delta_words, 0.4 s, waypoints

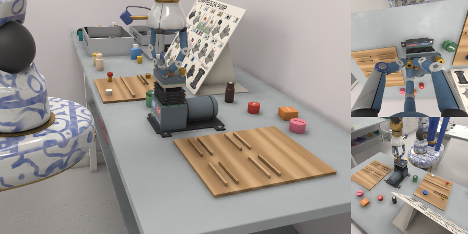R -15 241 840, 1 100 -1, 30 0 95, 11, tips 0 -14 147, 12 7 146, -10 8 146. Base. Camera 406, 1 40 92, 100 -3 0

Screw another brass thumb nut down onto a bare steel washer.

R away 1 cw 53 close 11t500515493i484491491m513490491 B500500500
